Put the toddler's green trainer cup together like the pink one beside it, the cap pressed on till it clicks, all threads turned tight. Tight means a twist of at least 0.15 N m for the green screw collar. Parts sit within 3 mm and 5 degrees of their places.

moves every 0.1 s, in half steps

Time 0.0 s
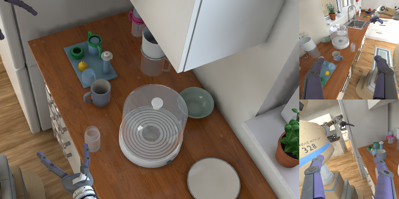C557 R462809402456510589586533539126t500426646i500574647e436801310 L414790511569548446439499421127t500575646i500426647e299759545

R486500501 L490502500
L489502504 B503496502
R488500502502500502500 B510487506
B519474511
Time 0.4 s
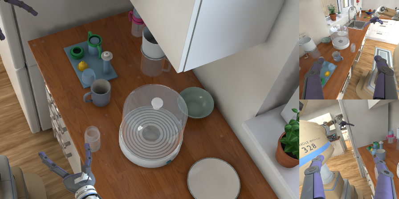C557 R465809401455510589586533540126t500426646i500574647e439801309 L415790511570548446439499420127t500575646i500426647e301759543

B527463515
B533456518
B535454519
B533456518
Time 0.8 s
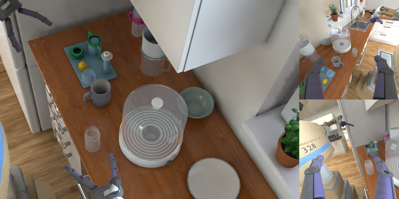C557 R486809392451509586583534544126t500426646i500574647e461801301 L430790499572548450443499418127t500575646i500426647e312759528

B528462516
B521473512
B511486506
hold
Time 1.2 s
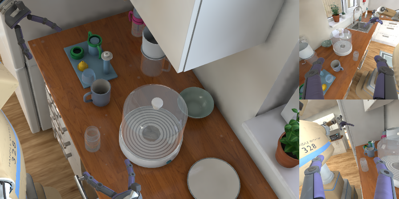C557 R496809388448509585582534546126t500426646i500574647e477802296 L437789493573548452446499416127t500575646i500426647e319759516

L483504508
R480498502
hold
hold
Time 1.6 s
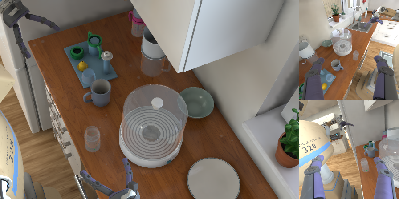C557 R494809389448509585582533546126t500426646i500574647e477802295 L436789494574548452446499416127t500575646i500426647e320758516

R492500500502500502500
hold
hold
hold
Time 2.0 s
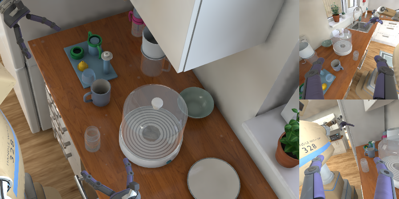C557 R495809389448509585582533547126t500426646i500574647e477802296 L436789494573548452446499416127t500575646i500426647e320758516

hold
Le549516549
Le550534557
L494502499500500500500e554554566
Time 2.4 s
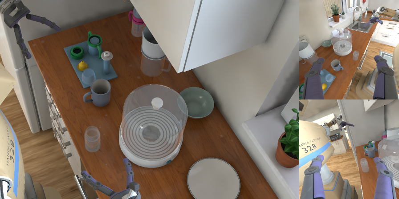C557 R495809389448509585582533547126t500426646i500574647e477802296 L436789494573548452446499416127t500575646i500426647e320761517

Le561558567
L494502501e562552565
Le565546560
L494500499e565538556
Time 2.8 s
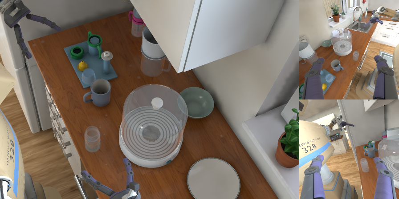C557 R495809389448509585582533547126t500426646i500574647e477802296 L437790494573548452446499416127t500575646i500426647e322771522

Le566536554
Le564530552
Le565524548
L496498499e564514542
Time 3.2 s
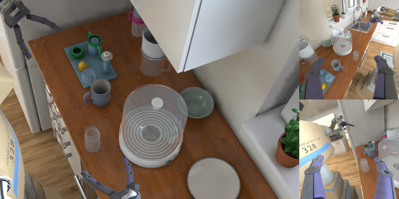C557 R495809389448509585582533547126t500426646i500574647e477802296 L437790494573548452446499416127t500575646i500426647e326780526

Le561508539
L493496497500500498500e556508535
Le556508533
Le554500534
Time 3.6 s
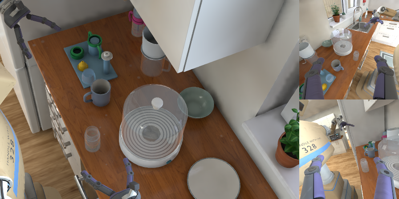C557 R495809389448509585582533547126t500426646i500574647e477802296 L437790494574548452446499416127t500575646i500426647e330786528

R485506505506500491500t500512500i500488500 L497504505499498506500t500488500i500512500
R484516511513502473500 L506516517497490515500
R481528518521502453500t500510499i500490499 L517532531495482524500t500489500i500511500
R479538525528502435500t500507499i500490499 L523544542494474532500t500493499i500510499
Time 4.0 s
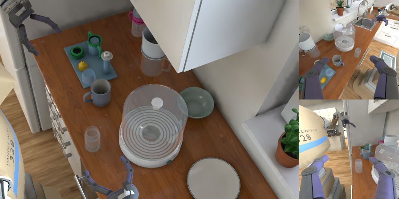C557 R494813392451512586587508548106t500438646i500561647e476803295 L440795499571556457455491411106t500561646i500439647e335785531

R479542529530500427500t500506500i500490500 L527550550493468536500t500494500i500511500
R479544529529500423500t500506500i500495500 L529552553493464536500t500495500i500511500
R481544528527498423500i500499500 L530554555495460536500t500494500i500510500
R481544528527498421500t500503501i500486500e515504523 L532558555497458535500t500493500i500505500
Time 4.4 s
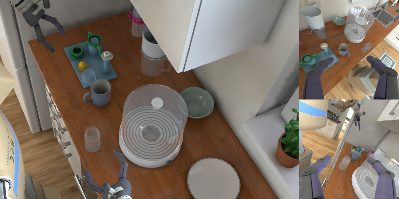C557 R491821398457518589579459546092t500445646i500554647e474805293 L445805510565570469478479405088t500555646i500451647e344778536

R481544528524496419500t500499500i500498500 L532558555499456533500t500492500i500504500
R481544528522494420500t500502500i500495500 L532558555500454529500t500501500i500505500e600452518
R481544528520492420500i500505500 L530558555501454526500t500492500i500521498
R483544528520492420500 L530556557503452524500t500498500i500501500
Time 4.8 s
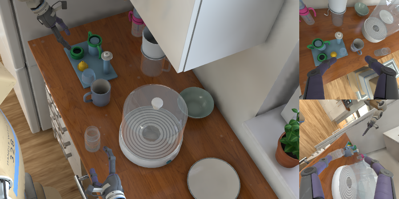C557 R488831406467526591534413537086t500447646i500549647e473806293 L453820524553584490518477404066t500547646i500464646e357771539

R481544528518492421500 L531558553504452522500t500496500i500495500
R481544528518490421500 L531558553506450519500
R483544528516490419500 L531560553508448517500
R483546528514488420500 L531560553509448514500
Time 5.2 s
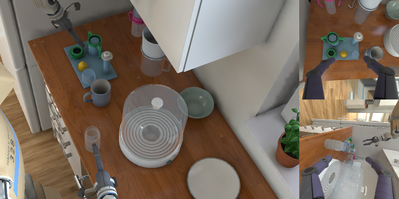C557 R486840412476531592478406526088t500447646i500551647e472809295 L460832537541591509553485416074t500545646i500455646e372767540

R481546528512488418500 L531560553511450512500
R481544528510486418500 L531558551510450510500
R482544530510486418500 L528558547512452508500
R483544528508486419500 L523552542513456503500
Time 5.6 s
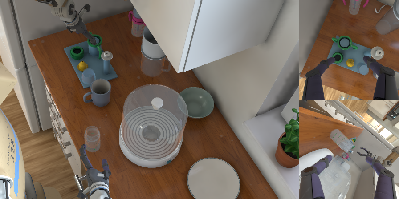C557 R483849419486534593429431514088t500447646i500551647e472814298 L467844549527592528578495438074t500545646i500455646e390767537

R481544528506486419500 L518546537513462502500
R481542528504484422500 L514538530510466500500
R483540526504486428500 L513532522510474500500
R486534521502488440500e512520540 L507524515508482500500
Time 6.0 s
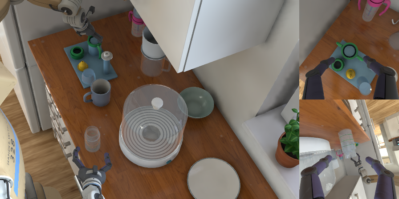C557 R481857425495536593403477504088t500447646i500551647e471820303 L471851556519590539590500456074t500545646i500455646e401771533

R487528515500490451500 L503516505506488499500e567516466
R490522510498492462500 L497508496e553506471
R491514506499496476500 Le546506474
R494508501
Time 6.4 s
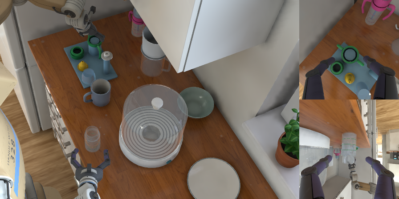C557 R479861428499538593400499499088t500447646i500551647e471823305 L472852558518589542592500461074t500545646i500455646e404771532

L491504486
hold
hold
R497510513 L496520489498508502500
R498518529 L498536490498512502500
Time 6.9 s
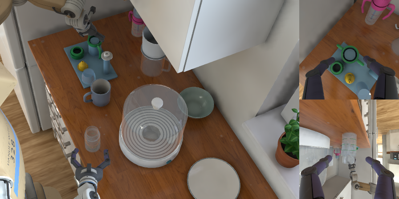C557 R480861428499538593400499499088t500447646i500551647e471824306 L472853558519589542591500459074t500545646i500455646e404771532

R497522544 L501548496498510502500
R496524548500500498500 L500548502498506502500
R496524548 L500540500
R495520546 L497530496500504500500
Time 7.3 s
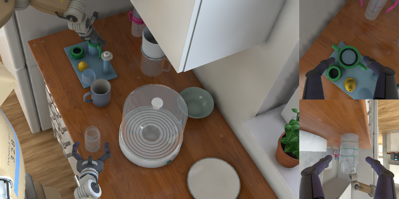C557 R480866438499538593400500499088t500447646i500551647e471828316 L474862560519589541590501456074t500545646i500455646e406776531

R497516535 L496516491
R497512525
R496508511 L492504479
L491504477498506502500
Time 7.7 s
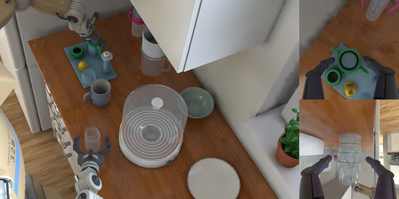C557 R480868445499538593400500499088t500447646i500551647e471831322 L475864561520589541590500456074t500545646i500455646e406777531

hold
hold
R496502499t500507500i500495500 Lt500495500i500506500
Rt500513500i500489500 L491504477t500489500i500512500
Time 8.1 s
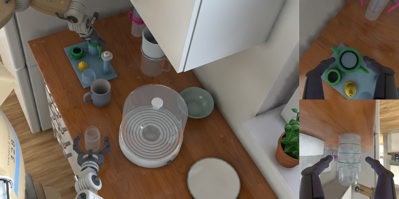C557 R480868445499538593400500499085t500449646i500551647e471831322 L475864561520589541589500455072t500544646i500456646e406777531

Ri500489500 Lt500489500i500512500
Rt500507500i500488500 L493504477t500498500i500503500
Rt500503500i500488500 L493504477t500494498i500510498
Rt500505500i500489500 Lt500487497i500520496
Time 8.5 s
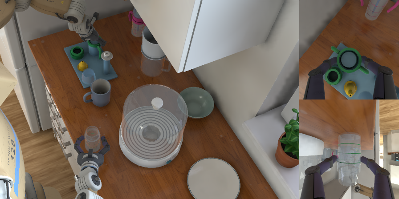C557 R480868445499538593400500499057t500461646i500535647e471831322 L475864561520589541589500455057t500537646i500464646e406777531

Rt500506500i500495500 Lt500483496i500525494
R498498498t500503499i500496499 L492500479
R496478501t500508498i500486497 L492478479t500482496i500526493
R492458510502502500500t500514497i500476493 L492450479
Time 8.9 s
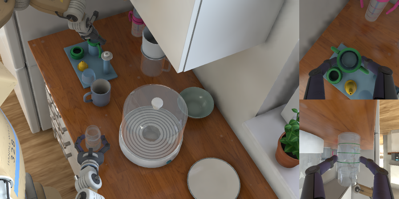C557 R480865445499538593400500499053t500463646i500533647e472830322 L474860561520589541590500456055t500536646i500465646e405776532

R483456536500508500500t500517497i500474493 L486426472
R473466567500512500500t500519496 L479414459
R469488580500514500500i500475493 L473424436496510503500
R471508575500512498500 L471440408497516505500e523460481
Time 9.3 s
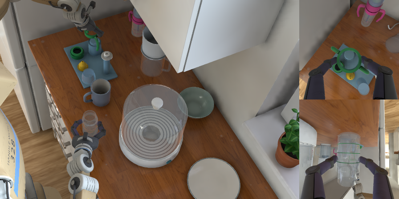C557 R476860457505538592400499506052t500463646i500532646e471833333 L472845557522589541589499455055t500536646i500465646e401767533

R479530549500510498500 L473454387497522505500e531448473
R488540523 L477462380497524505500e540444465
R493544504 L481466377497524505500e545450460
R495530497 L484470381497524505500e546454458
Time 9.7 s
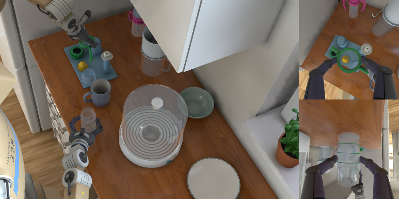C557 R474867464510538592401500511052t500463646i500532646e466836341 L469835533527590536580500440055t500536646i500465646e400755530

R497518496 L484472383497524505500e548462457
L487474384498526502500e551462451
L488480384498526502500e552464446
L492482381498526502500e556472446
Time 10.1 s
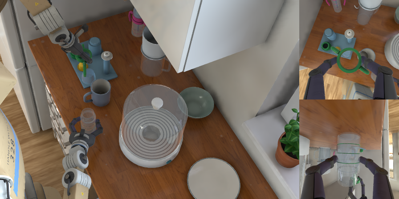C557 R474868464510538592401500511052t500463646i500532646e466837341 L467831514532590531570500428055t500536646i500465646e404745522

R497502496 L494488379498526502500e559486447
L496492378498526500500e560492445
L496500378498524500500
L498506382498524500500
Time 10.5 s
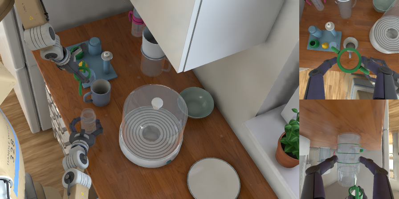C557 R474868464510538592401500511052t500463646i500532646e466837341 L467829491537590525556500417055t500536646i500465646e413738511

L503520383500524500500
L507532392500520498500
L509550406500518498500
L510562431500516498500
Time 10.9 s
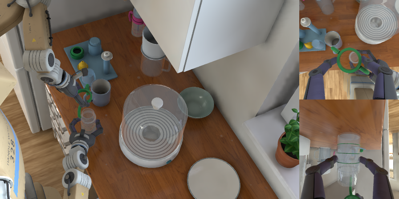C557 R474869464510538592401500511052t500463646i500532646e466837341 L471837468541589519542500409055t500536646i500465646e426741496

L510568457500512500500
L508560480500508498500e531560500
L500544492
L495526495
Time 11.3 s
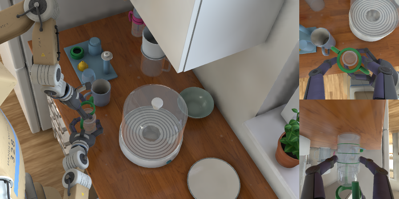C557 R474869464510538592401500511052t500463646i500532646e466837341 L473847465542589517537500407055t500536646i500465646e433750491

L493514495500500500500
L493510495
L493506495
L493506495
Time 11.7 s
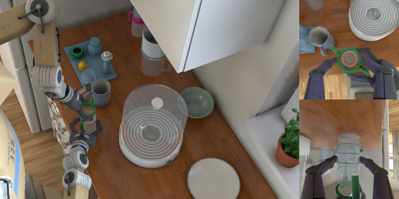C557 R474869464510538592401500511052t500463646i500532646e466837341 L473849465542589517537500407055t500536646i500465646e434751490

hold
hold
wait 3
L488500492
hold
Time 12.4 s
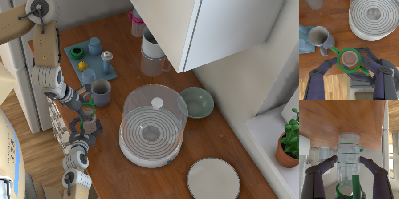C557 R474869464510538592401500511052t500463646i500532646e466837341 L473849465542589517537500407055t500536646i500465646e434752490

hold
L493502495
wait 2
L495510495
L499520496
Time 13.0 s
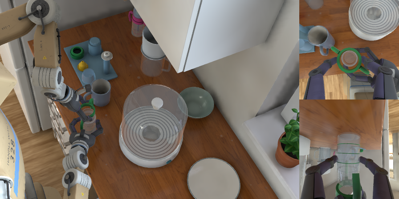C557 R474869464510538592401500511052t500463646i500532646e466837341 L473850465542589517537500407055t500536646i500465646e435752490

L499528496
L495528497
L493528495
L491528496
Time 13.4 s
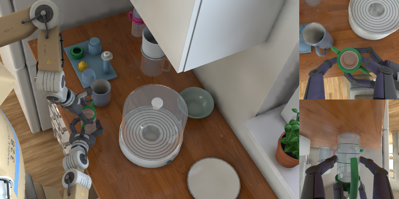C557 R474869464510538592401500511052t500463646i500532646e466837341 L474856465542589517537500407055t500536646i500465646e436757490

L493528495
L493522495
L491514496
hold
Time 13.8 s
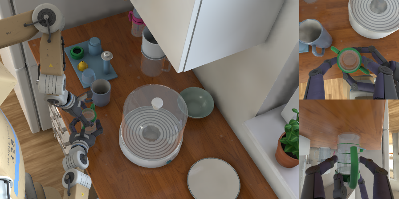C557 R474869464510538592401500511052t500463646i500532646e466837341 L474860465543589517537500407055t500536646i500465646e437761490

hold
R496502499
Lt500485498i500521496
Lt500494499i500508499
L493502493t500501500i500499500
L493500493t500503500i500497500
L493496495t500505500i500496500
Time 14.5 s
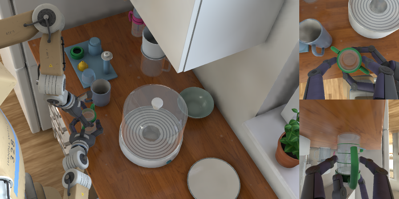C557 R474869464510538592401500511052t500463646i500532646e466837341 L474860465542589517537500407061t500539646i500462646e437761490

L487476495t500507500i500493500
L480452494t500505500
L482432510
L487424535500498502500
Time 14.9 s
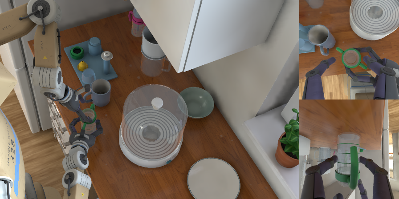C557 R474869464510538592401500511052t500463646i500532646e466837341 L472851466543589517537500407072t500545646i500457646e435753491

L495432566500496502500
L502450587e440486594
L506468599498494500500e439504592
L509476602500494500500
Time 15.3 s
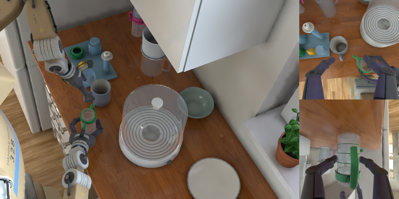C557 R474869464510538592401500511052t500463646i500532646e466837341 L474840483542589517539500408072t500545646i500456646e421746508

L511482604500494502500
L511488606500494502500
L513494605500494500500
L513498603502494500500
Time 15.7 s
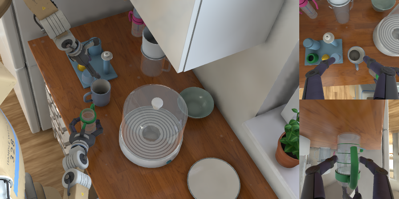C557 R474869464510538592401500511052t500463646i500532646e466837341 L477837505540590518543499409072t500545646i500456646e408749522

L514504597502494500500
L516512587e509546514
L517522572500496500500e522550508
L513528553
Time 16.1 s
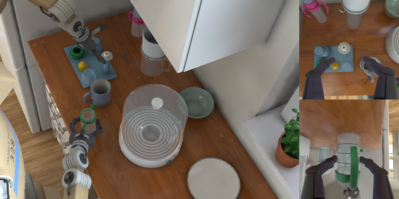C557 R474869464510538592401500511052t500463646i500532646e466837341 L481839525539590520545500411072t500545646i500456646e402755529

L510528527
L506526511
L504516497
L497508495
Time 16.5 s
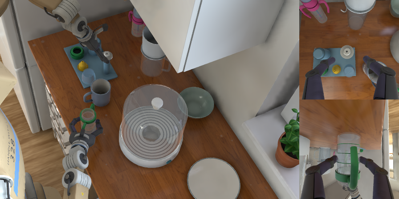C557 R474869464510538592401500511052t500463646i500532646e466837341 L484844529539590520546500411072t500545646i500456646e403759530

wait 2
L495500495
hold
L496500493
L496500493
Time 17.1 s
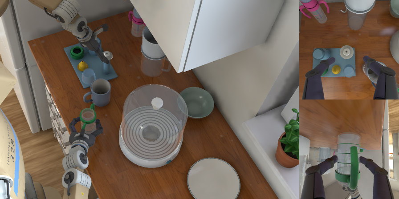C557 R474869464510538592401500511052t500463646i500532646e466837341 L484844529540590520546499411072t500545646i500456646e403759530

L497500495
hold
hold
L497510507t500495500i500505500
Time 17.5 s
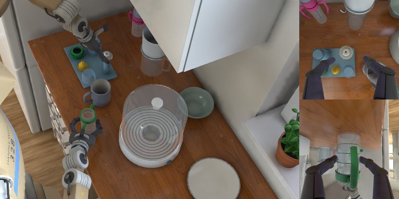C557 R474869464510538592401500511052t500463646i500532646e466837341 L484844529540590520546499411072t500545646i500456646e404759529

L503522516
L506534517t500495500i500505500
L509538513t500499500i500502500e549548482
L506534507t500491499i500513499e549550482
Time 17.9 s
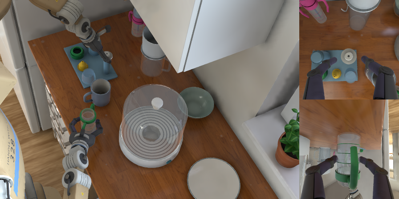C557 R474869464510538592401500511052t500463646i500532646e466837341 L487850532539590520546500411063t500540646i500461646e406763530

L502524502t500498500i500503500
L498512498t500490499i500514498
Lt500502501i500496501
hold
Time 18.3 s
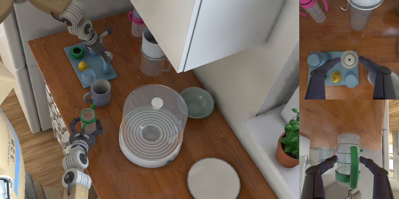C557 R474869464510538592401500511052t500463646i500532646e466837341 L488853533540590520546499411046t500532645i500470645e406766530

hold
L494502493t500495500i500504500
Lt500498500i500502500
Lt500495499i500508499
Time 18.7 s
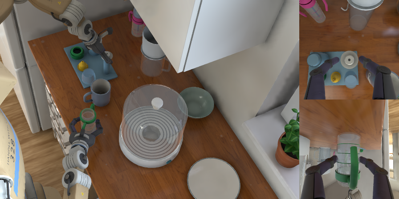C557 R474869464510538592401500511052t500463646i500532646e466837341 L488853533540590520546499411051t500534646i500466647e407766530

Lt500494500i500505500
L493500493t500495500i500505500
Lt500499500i500501500
Lt500497499i500507499
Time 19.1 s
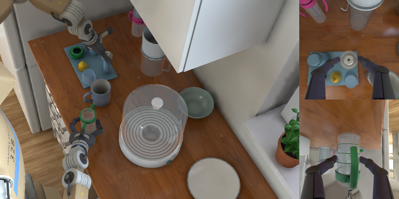C557 R474869464510538592401500511052t500463646i500532646e466837341 L488853533540590520546499411044t500530646i500470647e407766530

L493498493t500494498i500512497
L493472493t500492498i500514497
L493442493
L492410491t500490498i500514497
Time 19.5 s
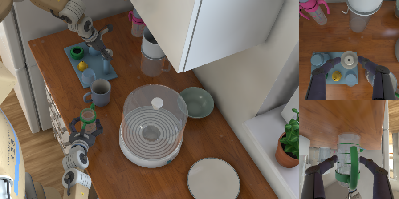C557 R474869464510538592401500511052t500463646i500532646e466837341 L489847534540589520546499411042t500530646i500472646e405763530

L491394487
L491388486501502504500
L489390478501504504500
L484406452499508504500
